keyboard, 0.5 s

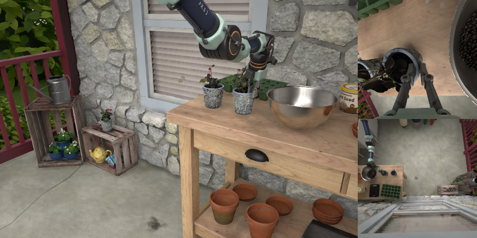R 296 392 1189, 0 94 34, 59 28 -76, 12. Base. Camera 1378, -1 39 92, 100 3 0

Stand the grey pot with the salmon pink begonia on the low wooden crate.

> r5 s1 x12
